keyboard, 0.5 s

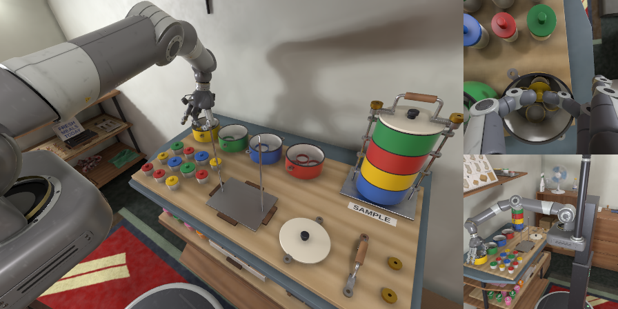R -195 511 857, -21 97 -15, -68 -3 73, 9, tips 0 -20 157, 30 104 173, 0 13 159, -30 104 173. Base. Camera 582, -7 62 78, 99 11 0

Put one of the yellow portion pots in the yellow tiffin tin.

> r1 z8 thumb 0 -5 1 index 0 0 1 middle 0 8 1 ring 0 0 1
